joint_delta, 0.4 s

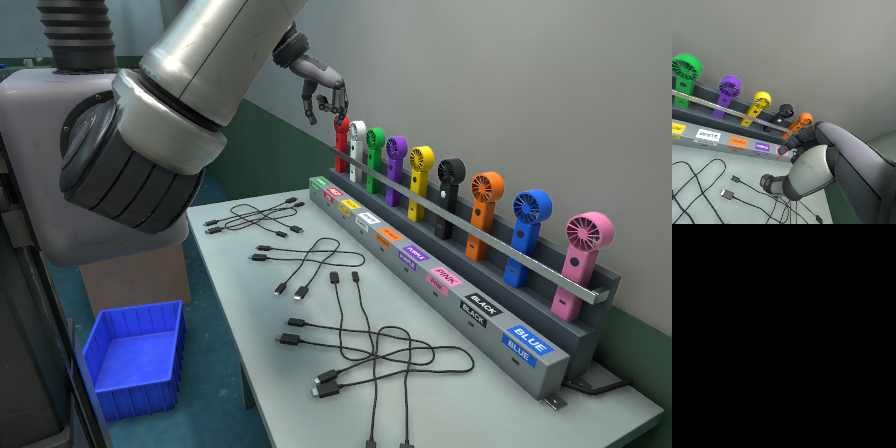R joints 141 6 73 106 103 87 -50, 403 90 1121, 9 11 -99, 80 -60 0, 20, tips 13 16 104, 13 61 105, 5 37 62, -9 33 55. Torso joints 778. Base. Camera 50 -567 1269, 45 78 -43, 87 -49 1

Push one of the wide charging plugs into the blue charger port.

R516513422604557526841482t500504499i500494499m500500500r500501500 B500500500
